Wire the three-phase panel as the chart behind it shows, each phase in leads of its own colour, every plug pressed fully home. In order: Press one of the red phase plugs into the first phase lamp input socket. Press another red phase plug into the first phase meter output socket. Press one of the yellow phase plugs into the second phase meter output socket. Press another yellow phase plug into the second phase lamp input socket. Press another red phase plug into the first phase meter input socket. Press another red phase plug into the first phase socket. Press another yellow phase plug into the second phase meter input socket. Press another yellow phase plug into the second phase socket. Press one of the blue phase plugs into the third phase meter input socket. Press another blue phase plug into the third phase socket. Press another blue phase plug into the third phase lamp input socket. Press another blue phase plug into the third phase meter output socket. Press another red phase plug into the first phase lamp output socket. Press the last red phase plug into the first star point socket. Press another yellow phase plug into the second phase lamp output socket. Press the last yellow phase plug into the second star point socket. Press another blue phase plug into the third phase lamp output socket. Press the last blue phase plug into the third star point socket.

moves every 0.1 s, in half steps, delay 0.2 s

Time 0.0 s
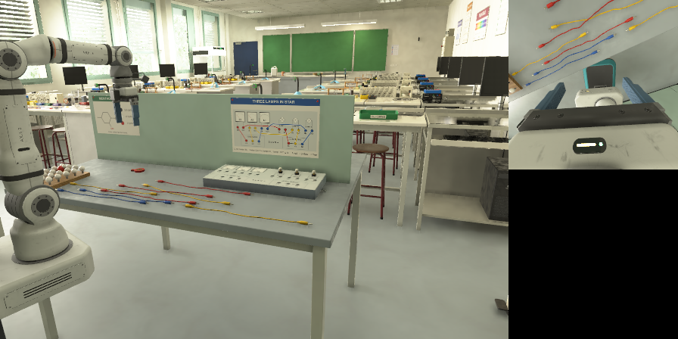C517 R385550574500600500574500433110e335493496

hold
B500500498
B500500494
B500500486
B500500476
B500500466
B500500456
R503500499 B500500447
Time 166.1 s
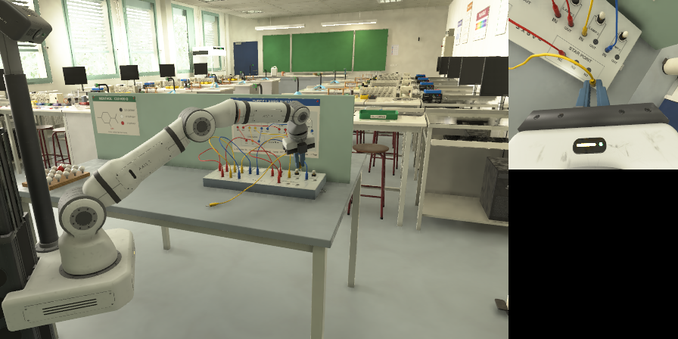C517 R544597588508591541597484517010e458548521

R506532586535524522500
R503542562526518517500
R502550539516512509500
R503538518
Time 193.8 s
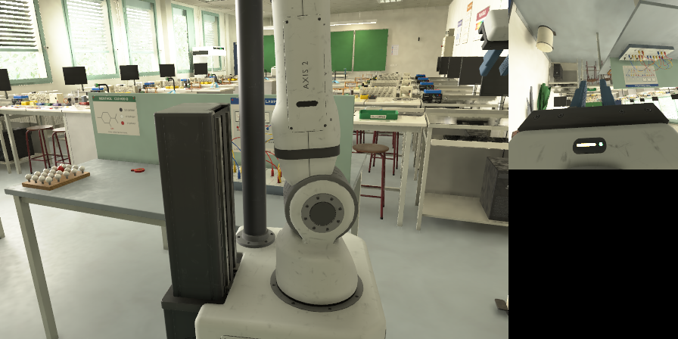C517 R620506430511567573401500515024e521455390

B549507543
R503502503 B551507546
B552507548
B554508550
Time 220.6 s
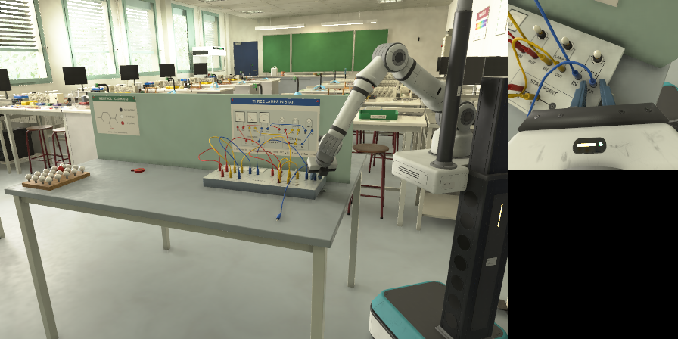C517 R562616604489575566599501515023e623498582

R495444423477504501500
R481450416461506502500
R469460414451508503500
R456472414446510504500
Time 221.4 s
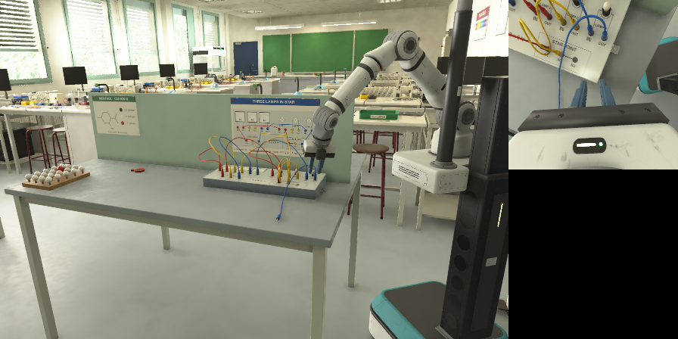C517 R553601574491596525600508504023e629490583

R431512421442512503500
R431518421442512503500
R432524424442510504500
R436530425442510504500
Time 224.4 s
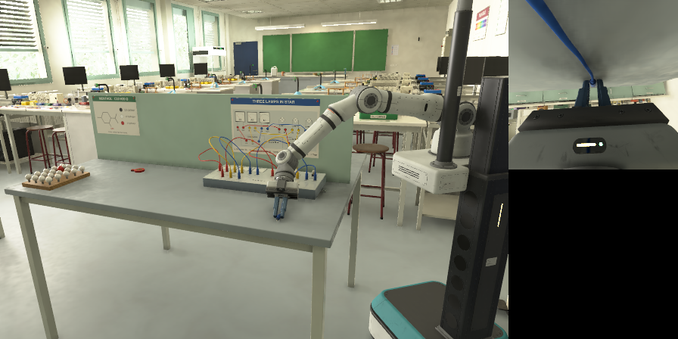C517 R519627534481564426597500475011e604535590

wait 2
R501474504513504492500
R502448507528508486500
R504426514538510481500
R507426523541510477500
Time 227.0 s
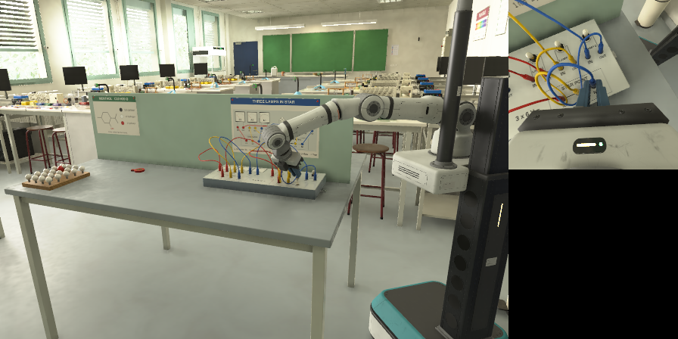C517 R542609591543576548574500433010e605542584

hold
hold
hold
R500502500
R501506503
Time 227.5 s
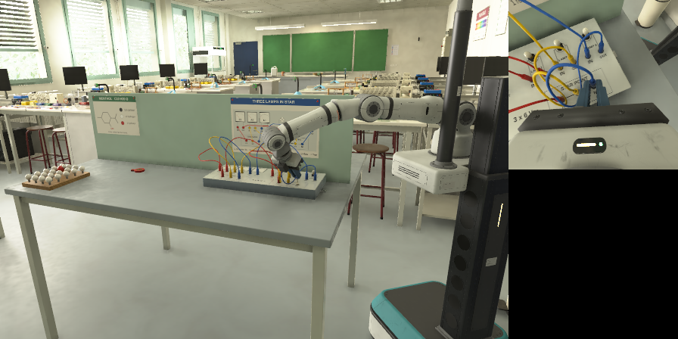C517 R542609591543577548575500433010e605542584

R501510503
R501510503
R500510500
R500510500
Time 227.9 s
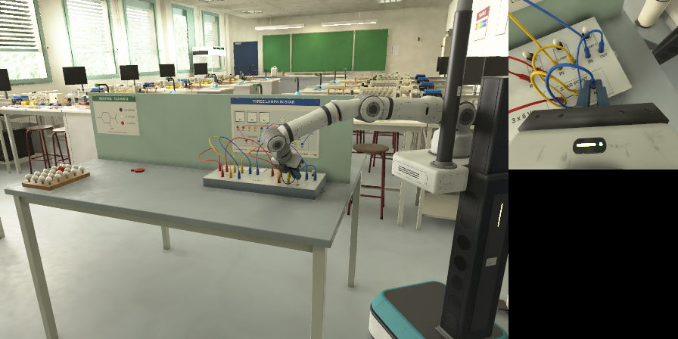C517 R542611592543577548575500433010e605543584

R500510500
R500512500
R500514500
R500514500
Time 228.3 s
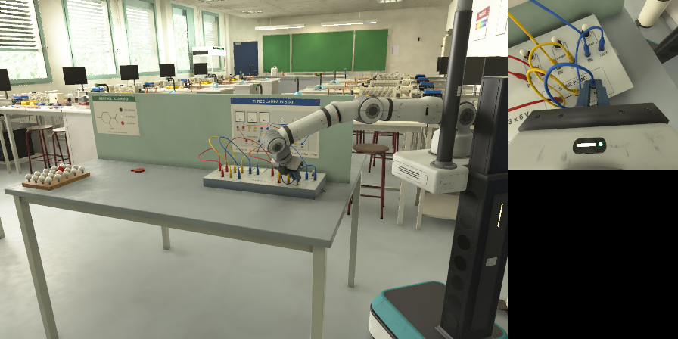C517 R542613592543576548575500433010e604544584

R500516500
R498514499
R498516499
R498518499
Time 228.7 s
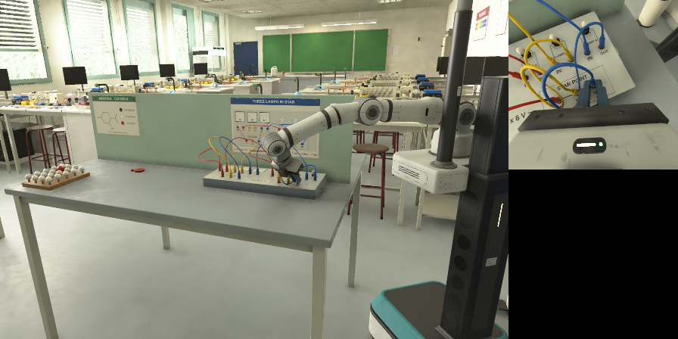C517 R542614592543576548575500433010e604546584

R500522500
R500520500
R500518500
hold
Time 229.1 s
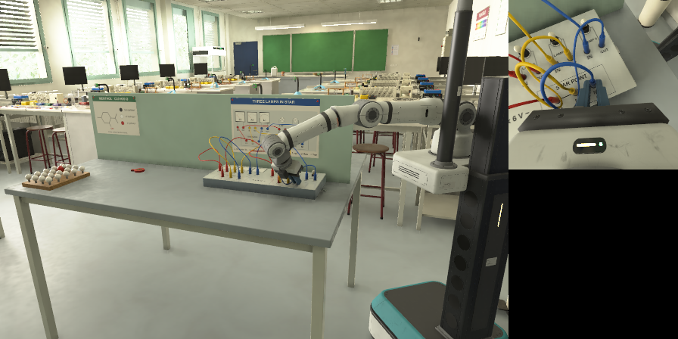C517 R542616592543576549575500433010e604548584

R498502499498500499500
hold
hold
hold
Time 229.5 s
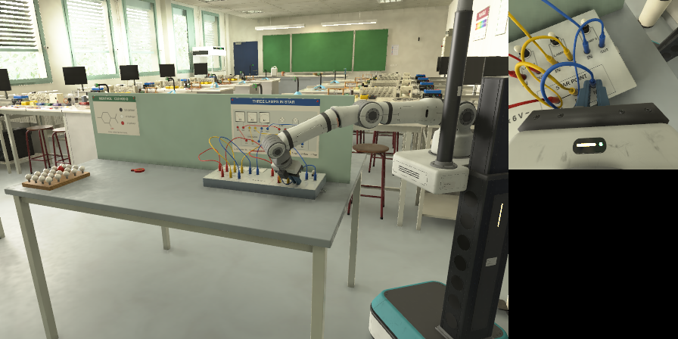C517 R542616592544576549574500433010e604548584

hold
hold
R500500500500500500500
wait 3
R500500500500500500513
R500502500
R500504500497500501500
hold
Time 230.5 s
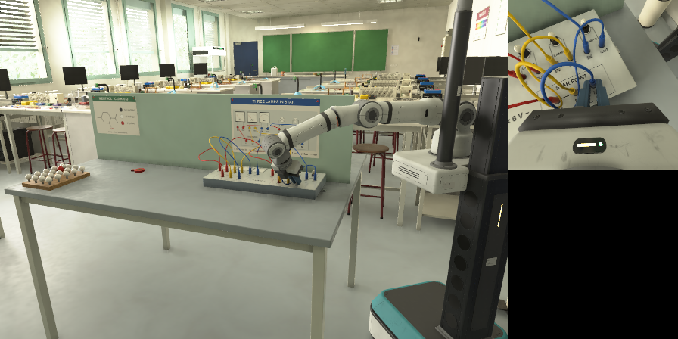C517 R542616592544576549575500433010e604548584

R500498500
hold
R497498495500496500500
R491496489500486500500
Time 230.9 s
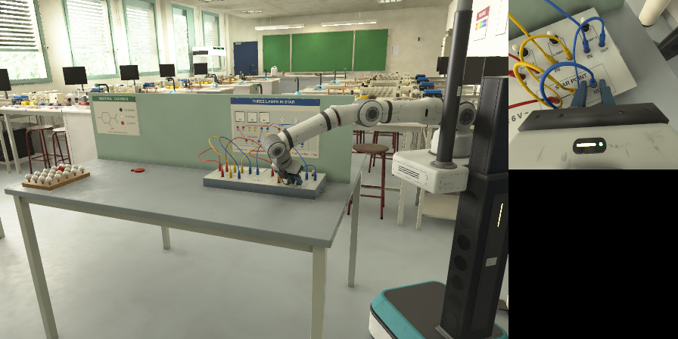C517 R542616592543577548575500433023e604547584

R485494476500478500500
R480490464500470500500
R477486453500466500500
R479476441502462501500
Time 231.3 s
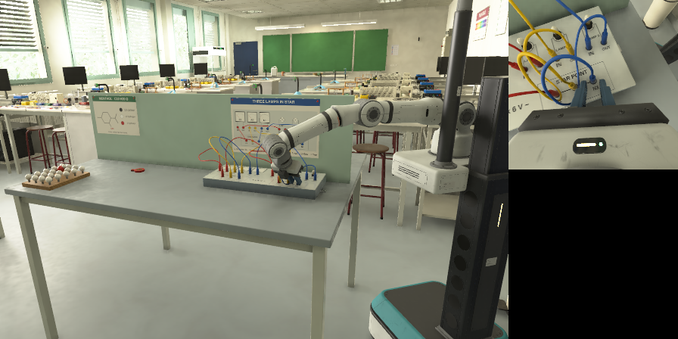C517 R540615589538577552581499442023e605547580

R485472434502462501540
R495460431500460500540
R505452432498462499540
R512438437499464502535
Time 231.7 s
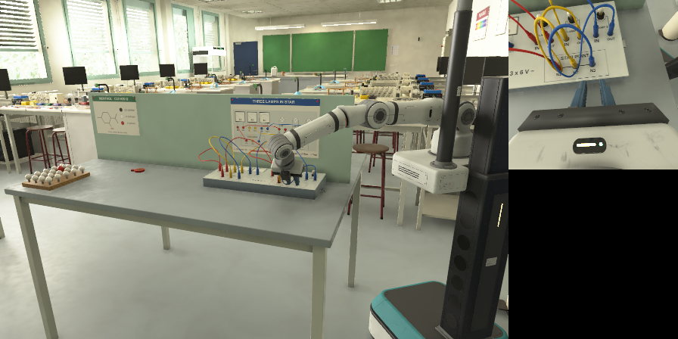C517 R536611576523576561594500465027e609543571

R518434443499466502500
R521430454500470500500
R522438465500476500500
R517452474500484500500
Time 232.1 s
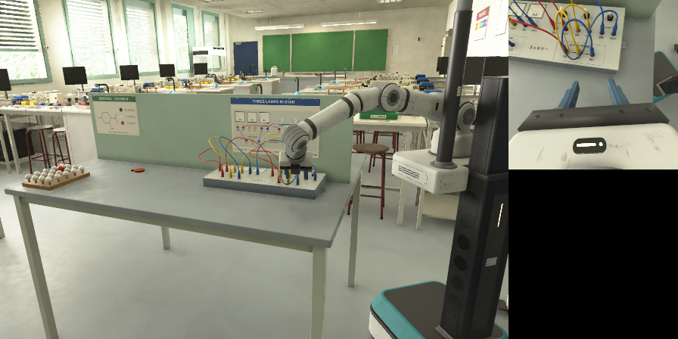C517 R539598564507576564599500490063e616524564

R511468485500490500500
R504484493
hold
R500500500
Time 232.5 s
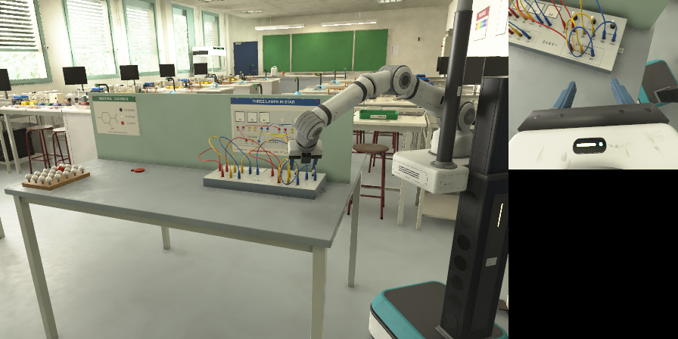C517 R542589559499576565600500501066e620515563

hold
hold
hold
hold
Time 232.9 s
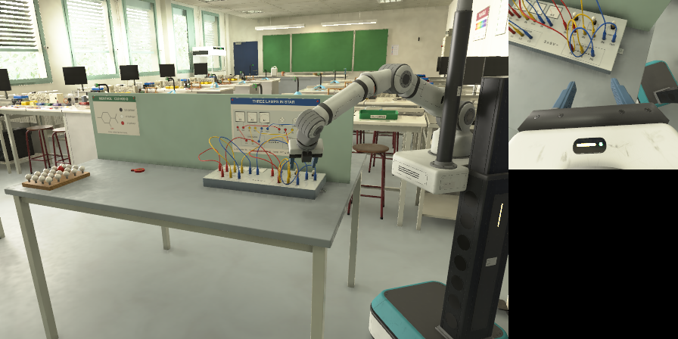C517 R542589559500576565600500500066e620516563

hold
hold
hold
hold
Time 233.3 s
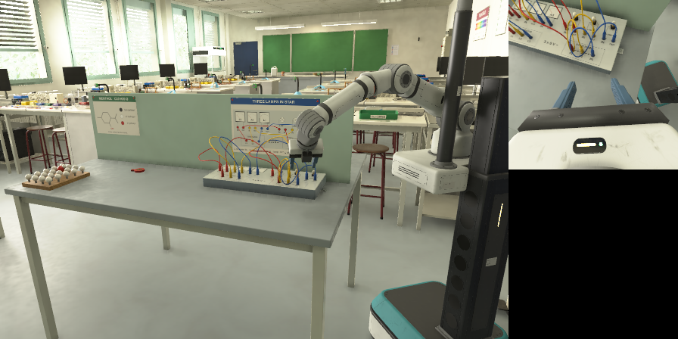C517 R542589559500576565600500500066e620516563

hold
hold
hold
hold
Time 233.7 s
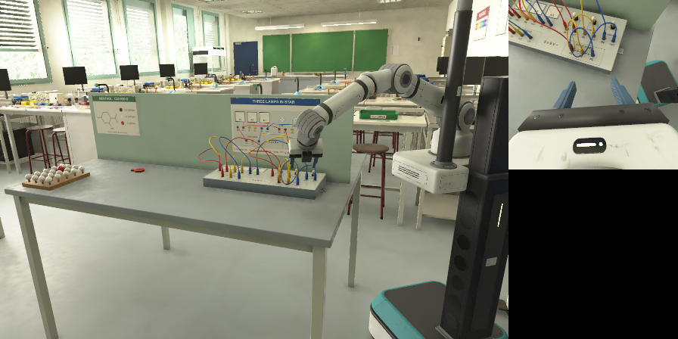C517 R542589559500576565600500500066e620516563

done
